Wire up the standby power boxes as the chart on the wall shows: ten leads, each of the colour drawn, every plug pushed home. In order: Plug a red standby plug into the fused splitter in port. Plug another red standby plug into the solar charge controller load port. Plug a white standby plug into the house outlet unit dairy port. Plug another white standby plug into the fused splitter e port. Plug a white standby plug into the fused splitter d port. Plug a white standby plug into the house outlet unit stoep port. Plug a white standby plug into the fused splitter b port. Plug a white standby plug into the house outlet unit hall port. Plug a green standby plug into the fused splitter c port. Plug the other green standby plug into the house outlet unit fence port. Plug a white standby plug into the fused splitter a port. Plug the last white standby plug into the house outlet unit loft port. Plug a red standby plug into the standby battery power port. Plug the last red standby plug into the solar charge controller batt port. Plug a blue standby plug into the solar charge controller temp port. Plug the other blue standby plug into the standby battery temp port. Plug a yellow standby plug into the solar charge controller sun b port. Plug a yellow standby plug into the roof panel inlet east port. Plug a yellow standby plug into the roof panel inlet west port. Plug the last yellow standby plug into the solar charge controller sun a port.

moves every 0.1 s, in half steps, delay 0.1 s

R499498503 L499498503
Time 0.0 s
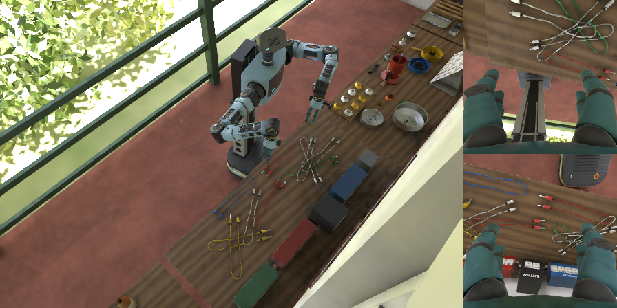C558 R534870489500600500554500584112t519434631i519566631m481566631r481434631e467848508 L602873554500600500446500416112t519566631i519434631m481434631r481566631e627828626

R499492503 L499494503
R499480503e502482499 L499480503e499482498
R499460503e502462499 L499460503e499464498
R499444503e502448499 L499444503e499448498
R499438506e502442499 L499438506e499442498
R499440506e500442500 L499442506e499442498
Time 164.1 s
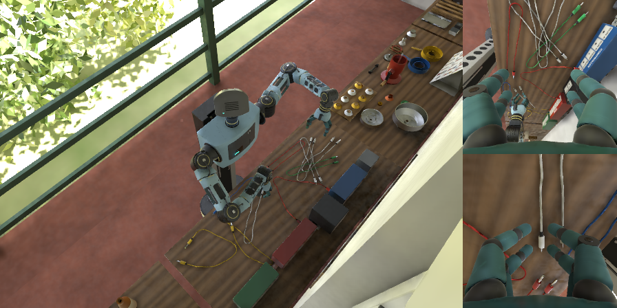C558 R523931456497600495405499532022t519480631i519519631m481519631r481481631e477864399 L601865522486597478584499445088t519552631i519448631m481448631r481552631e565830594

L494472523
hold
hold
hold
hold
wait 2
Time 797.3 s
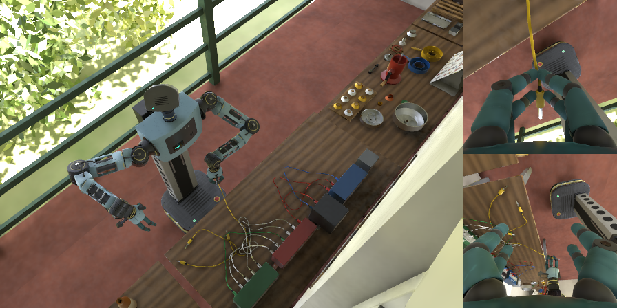C558 R379860393522596516442500581088t519448631i519552631m481552631r481448631e310816433 L457914471500600500404500473000t519503632i519491633m481488630r481512631e507867528

B492503500
B493502500
L499498503 B494502500
B495502500
B496502500
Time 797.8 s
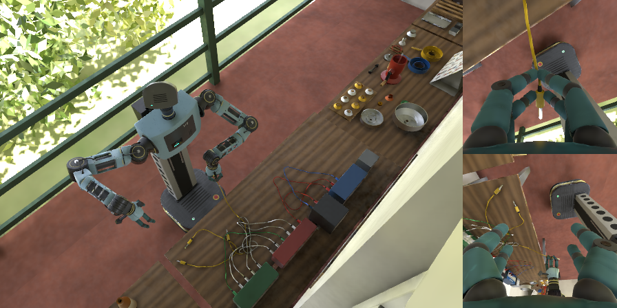C558 R378860397522596516442500581088t519448631i519552631m481552631r481448631e308816437 L455914475500600501404500473000t519503632i519491633m481488630r481512631e505867531

B497502500
hold
B499500500
hold
B499501500
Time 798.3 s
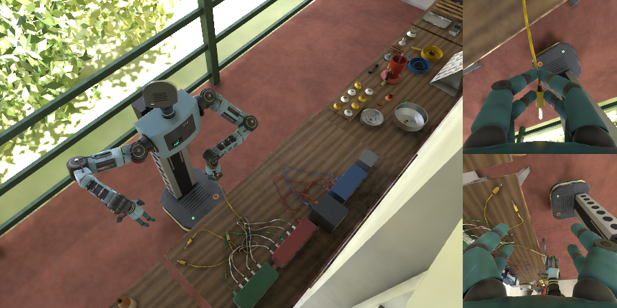C558 R378860398522596516442500581088t519448631i519552631m481552631r481448631e307816438 L455914476500600501404500473000t519503632i519491633m481488630r481512631e504867533

B498501500
B497501500
B496502500
B495502500
B494502500
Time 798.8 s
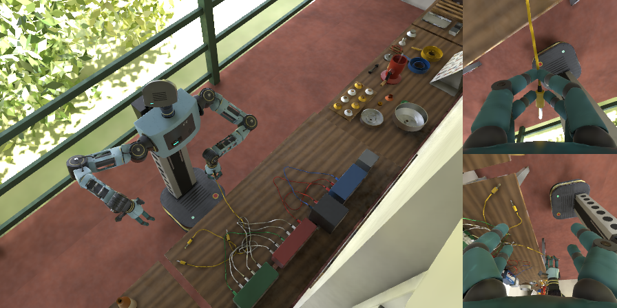C558 R377860400522596516442500581088t519448631i519552631m481552631r481448631e307816440 L454914477500600501404500473000t519502631i519491632m481488630r481512631e504867534

B493503500
B492504499
B492504499
B491503500
B491504500
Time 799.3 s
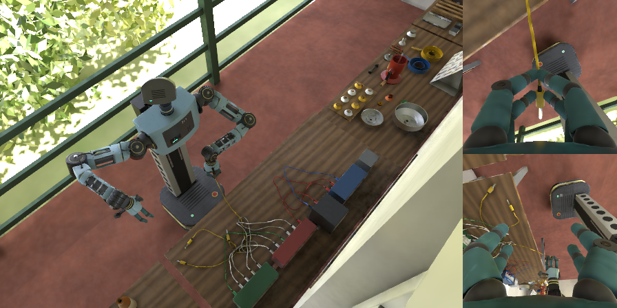C558 R375860404522596516442500581088t519448631i519552631m481552631r481448631e305816444 L452914481500600500404500473000t519502631i519491632m481488630r481512631e502867538

B491504500
B490504500
B490504500
B490504500
B491504500
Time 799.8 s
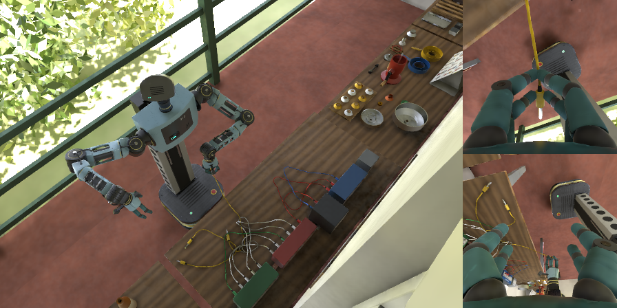C558 R373860409522596516442500581088t519448631i519552631m481552631r481448631e303816449 L450914487500600501404500473000t519502631i519491632m481488630r481512631e500867543

B491504500
B491504500
B491504500
B492503499
B493503499
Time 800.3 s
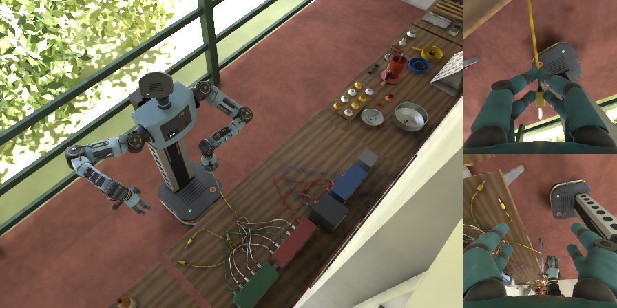C558 R371860414522596516442500581088t519448631i519552631m481552631r481448631e301816454 L448914491500600501404500473000t519502631i519491632m481488630r481512631e498867548

B494503500
B494502500
B495502500
B496502500
hold
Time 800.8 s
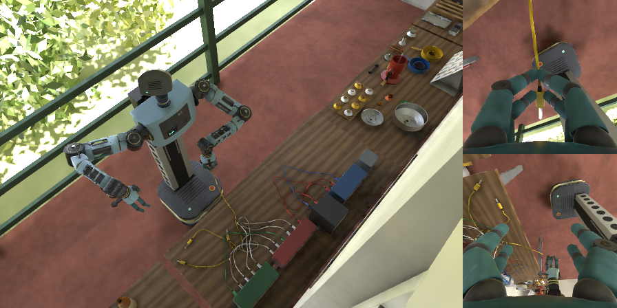C558 R369860417522596516442500581088t519448631i519552631m481552631r481448631e299816457 L447914494500600501404500473000t519502631i519491632m481488630r481512631e497867551

B499500500
hold
B499501500
B498501500
B497501500
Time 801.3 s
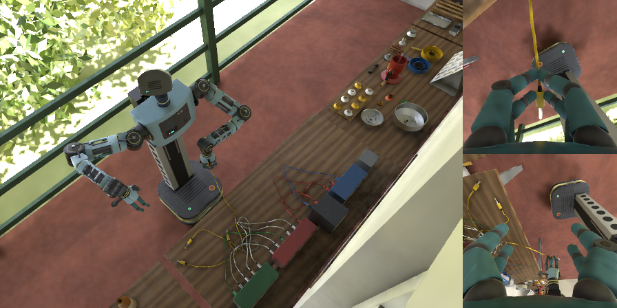C558 R369860417522596516442500581088t519448631i519552631m481552631r481448631e299816458 L446914495500600501404500473000t519502631i519491632m481488630r481512631e496867552

B497501500
B496502500
B494503500
B493503500
B493503500
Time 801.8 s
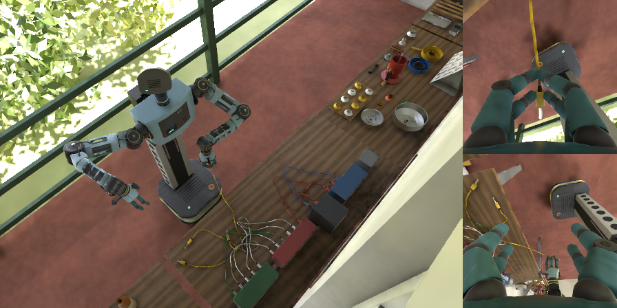C558 R368860419522596516442500581088t519448631i519552631m481552631r481448631e298816460 L445914497500600501404500473000t519502631i519491632m481488630r481512631e495867554

B493503500
B492503500
B491503500
B491504500
B491504499
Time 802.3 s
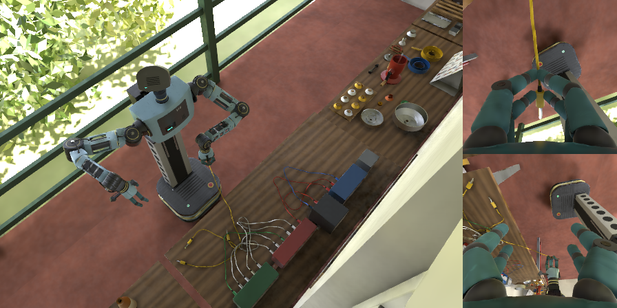C558 R366860424522596516442500581088t519448631i519552631m481552631r481448631e296816464 L443914502500600501404500473000t519502631i519491632m481488630r481512631e494867559

B490504499
B490504500
B490505500
B490504500
B491504500
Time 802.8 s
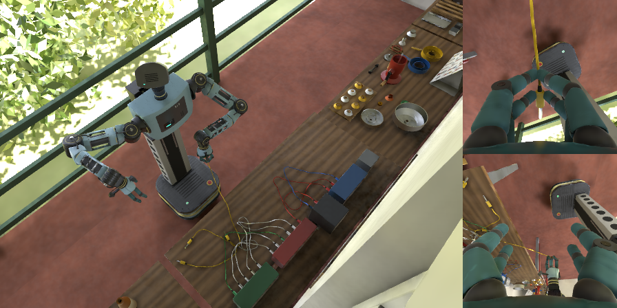C558 R363860430522596516442500582088t519448631i519552631m481552631r481448631e294816470 L441914507500600501404500473000t519502631i519491632m481488630r481512631e491867564

B491504500
B491504500
B492503500
B493503500
B493503500
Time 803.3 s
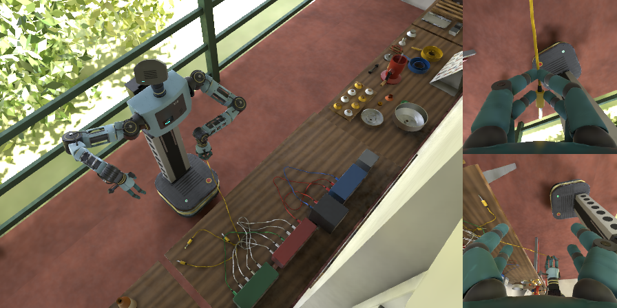C558 R361860435522596516442500581088t519448631i519552631m481552631r481448631e292816475 L439914512500600500404500473000t519502631i519491632m481488630r481512631e489867569

B494503500
B495502500
B496502500
B496502500
hold
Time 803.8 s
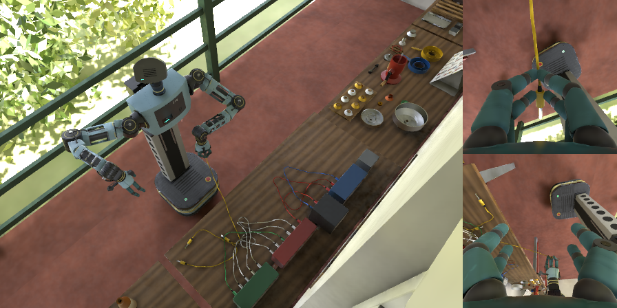C558 R360860437522596516442500581088t519448631i519552631m481552631r481448631e290816478 L438914515500600501404500473000t519502631i519491632m481488630r481512631e488867572

hold
B499500500
hold
B498501500
B496502499
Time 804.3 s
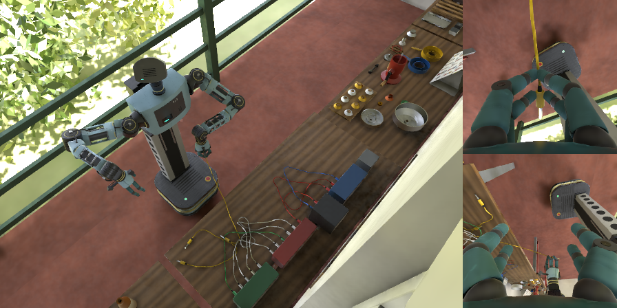C558 R360860438522596516442500581088t519448631i519552631m481552631r481448631e290816479 L438914515500600501404500473000t519502631i519491632m481488630r481512631e488867573

B494502499
B493503500
B493503500
B492504500
B491504500
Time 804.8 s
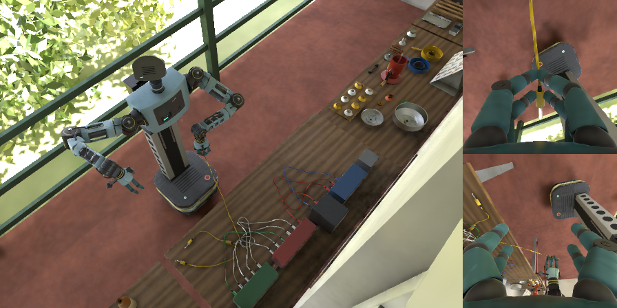C558 R358860441522596515442500582088t519448631i519552631m481552631r481448631e289816482 L436914519500600500404500473000t519501631i519491632m481488630r481512631e487867575

B491504500
B491504500
B490504500
B491504500
B492503500
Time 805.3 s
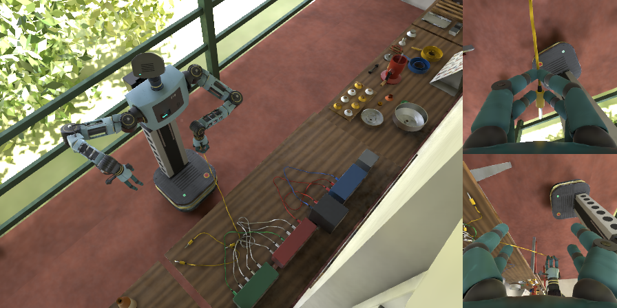C558 R356860447522596516442500582088t519448631i519552631m481552631r481448631e287816487 L434914524500600501404500473000t519501631i519491632m481488630r481512631e484867581

B492503500
B493503500
B495502499
B496502500
hold
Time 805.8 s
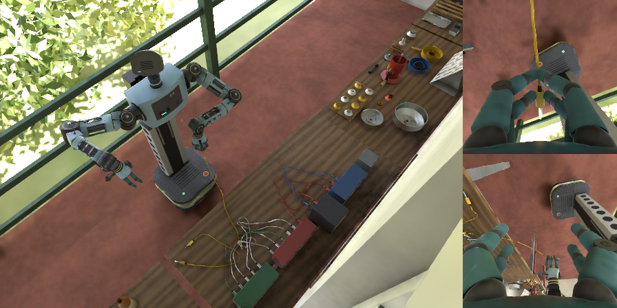C558 R355860450522596515442500582088t519448631i519552631m481552631r481448631e285816491 L432914528500600500404500473000t519501631i519491632m481488630r481512631e483867584

B499500500
hold
hold
hold
hold
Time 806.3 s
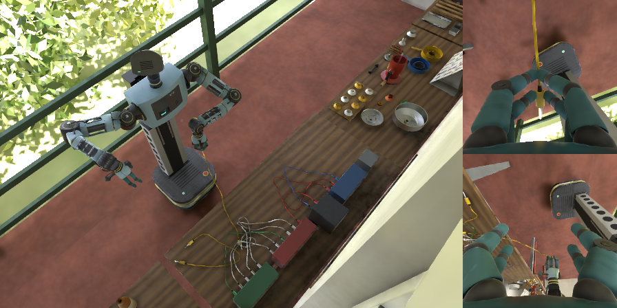C558 R354860450522596516442500582088t519448631i519552631m481552631r481448631e285816491 L432914528500600501404500473000t519501631i519491632m481488630r481512631e482867585

hold
hold
hold
hold
B497506500
B490518500
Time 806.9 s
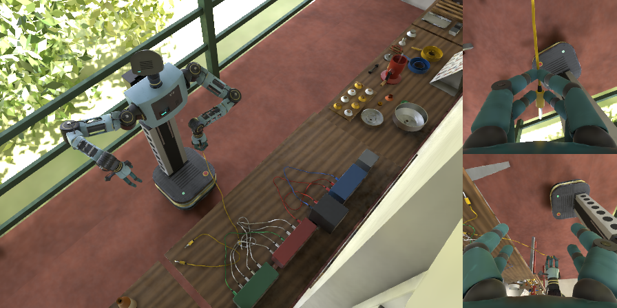C558 R354860451522596516442500582088t519448631i519552631m481552631r481448631e285816492 L432914528500600501404500473000t519501631i519491632m481488630r481512631e482867585

B482531501
B476541501
B473546501
B473545501
B476539501
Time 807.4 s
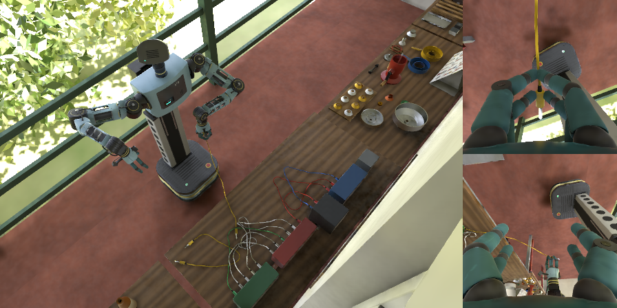C558 R361859474522596515442500581088t519448631i519552631m481552631r481448631e289815511 L438913551500600500404500473000t519501631i519491632m481488630r481512631e488867605

B483529501
B491516500
hold
hold
hold
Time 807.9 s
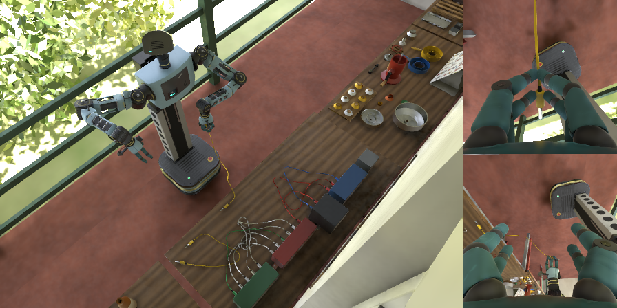C558 R364859485522596515442500581088t519448631i519552631m481552631r481448631e293816525 L441914563500600500404500473000t519501631i519491632m481488630r481512631e491867619

hold
hold
hold
hold
hold
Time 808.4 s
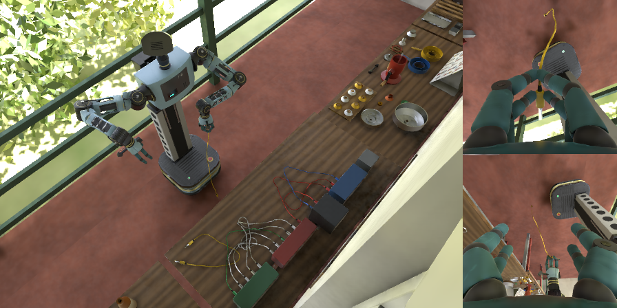C558 R363859485522596515442500581088t519448631i519552631m481552631r481448631e293816525 L441914562500600500404500473000t519501631i519492632m481488630r481512631e491867619

hold
hold
hold
hold
hold
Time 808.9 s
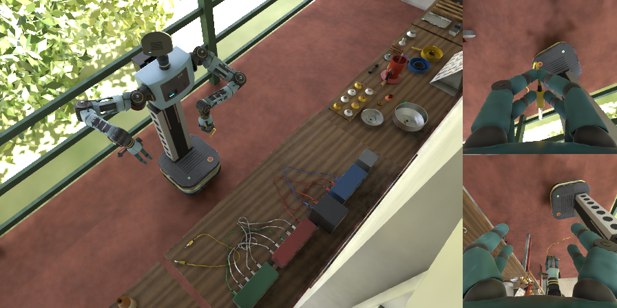C558 R363860484522596516442500581088t519448631i519552631m481552631r481448631e293816525 L441914562500600501404500473000t519501631i519492632m481488630r481512631e491867619

Lt500483490i500528483m500525487r500475487
Lt500490494i500519490m500516493r500483493
Lt500496498i500508496m500507498r500493498
Lt500498499i500506497m500504499r500495499
Lt500498498i500505497m500505498r500495498
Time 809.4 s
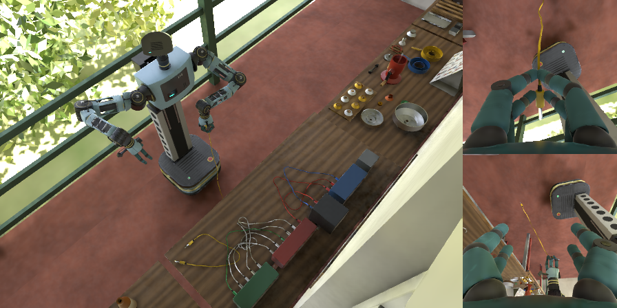C558 R363860484522596516442500581088t519448631i519552631m481552631r481448631e293816525 L441914562500600501404500473000t519502631i519491632m481487631r481513631e491867619

hold
hold
hold
Lt500498499
hold
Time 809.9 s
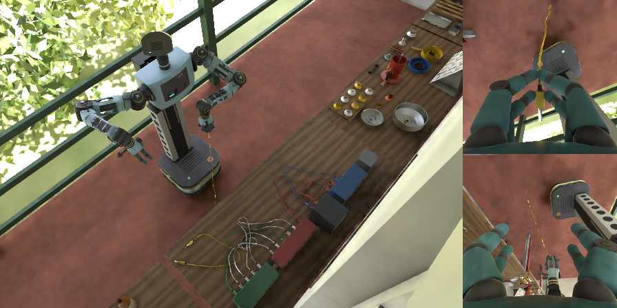C558 R363860484522596516442500581088t519448631i519552631m481552631r481448631e293816525 L441914562500600501404500473000t519503630i519491632m481487631r481514631e491867619

hold
Lt500499499i500505498
Lt500502499
hold
Li500504498
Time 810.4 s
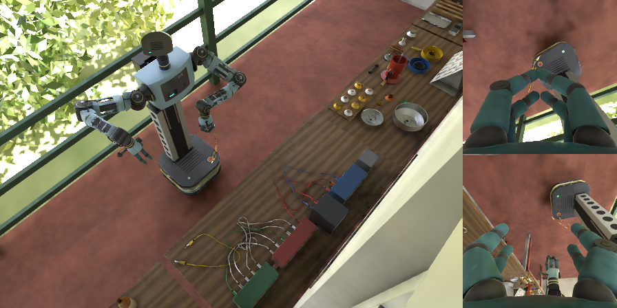C558 R363860484522596516442500581088t519448631i519552631m481552631r481448631e293816525 L441914562500600501404500473000t519505630i519492631m481492629r481509629e491867619

Lt500499499
hold
Lt500502501i500499501m500501502r500499502
hold
Lm500502502r500498502
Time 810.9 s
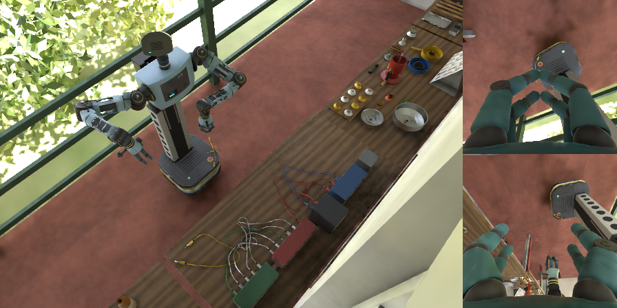C558 R363860484522596516442500581088t519448631i519552631m481552631r481448631e293816525 L441914562500600501404500473000t519507630i519492631m481492630r481508630e491867619

Lt500499500i500501500m500503500r500496500
Lt500496497i500509495m500509495r500490495
Lt500488493i500521488m500520488r500479488
Lt500482489i500529480m500529480r500471480
Lt500488494i500520488m500521487r500479487
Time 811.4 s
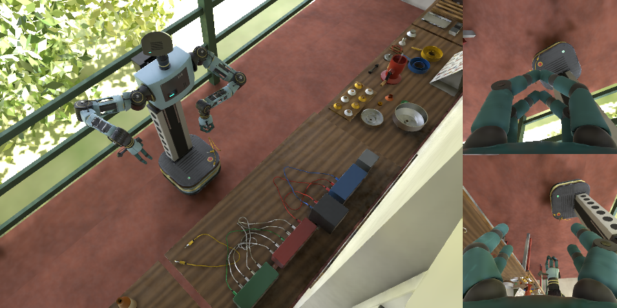C558 R363860484522596516442500581088t519448631i519552631m481552631r481448631e293816525 L441914562500600501404500473000t519506629i519495630m481495630r481505630e491867619

Lt500495498i500510495m500512494r500489494
Lt500502501i500500499m500501499r500499499
R499502503 L499502503t500502501r500499499
R499508503e502510499 L499510503t500502500i500500499m500501499e499510498
R499518503e502520499 L499520503e499520498
R501528504e501532497 L499530503t500494497i500509495m500510494r500490494e499532498
R499538503e501542497 L501538502t500487493i500520488m500521487r500479487e500540500
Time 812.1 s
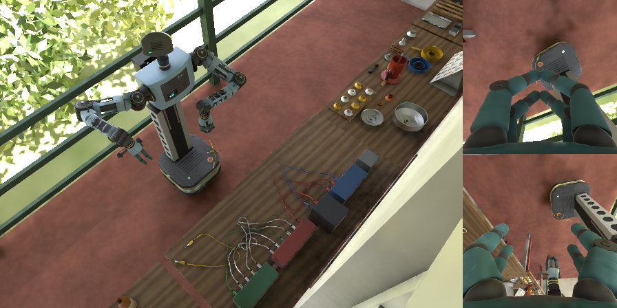C558 R363861484522596516442500581088t519448631i519552631m481552631r481448631e293817525 L441915562500600501404500473000t519508630i519493629m481493630r481507630e491868619

R499550503e500548500 L501548502t500484491i500524484m500525483r500476483e500548500
R499558503e500552500 L499558503t500492496i500514492m500515491r500485491e498554501
R501562504e500552500 L499562503t500499499i500504498m500505497r500495497e498556501
R501558504e500552500 L499560503t500503501i500498501m500499500r500502500e498556501
R501554504e500554500 L499556503i500498501m500499500e500554500
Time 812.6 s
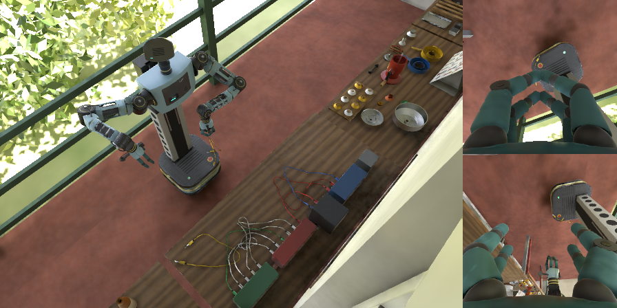C558 R363872484522596516442500581088t519448631i519552631m481552631r481448631e293826525 L441925562500600501404500473000t519507628i519496628m481495629r481506629e491878619

R499552503e502554499 L499552503e500554500
R499552503e502554499 L499552503t500494498i500509496m500509495r500490495e500554500
R499552503e502554499 L499554503t500486493i500520488m500520488r500479488e500554500
R499552503e502554499 L499554503t500483490i500524483m500524483r500475483e500554500
R499554503e502554499 L501554502t500488493i500519488m500519488r500481488e500554500
